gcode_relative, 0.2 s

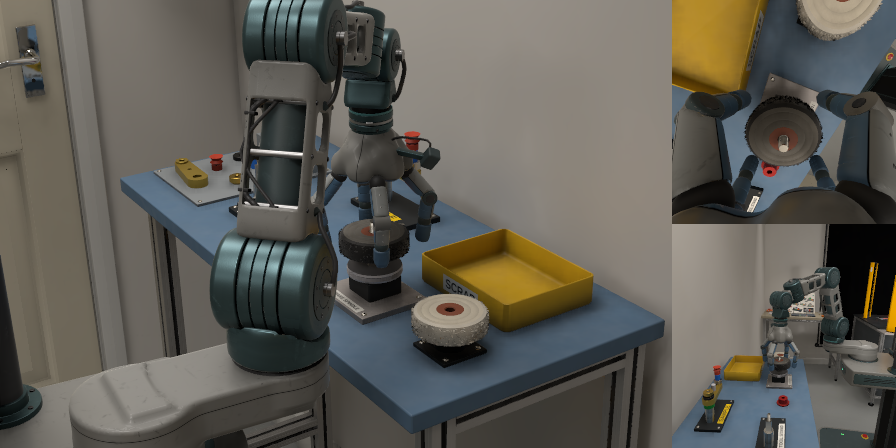R 478 284 99, 0 0 -100, -95 30 0, 118, tips 0 -69 157, 68 0 157, 0 68 157, -68 0 157. Base. Camera -142 -1010 746, 37 84 -40, 91 -41 -3

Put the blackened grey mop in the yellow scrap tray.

G91 G1 X0.2 Y-0.1 Z-0.3 A0.0 B0.0 C0.0 S103.9
M100 (thumb) 0.0 10.3 0.7
M100 (index) -10.3 0.0 0.0
M100 (middle) 0.0 -10.1 0.2
M100 (ring) 10.6 0.0 0.3
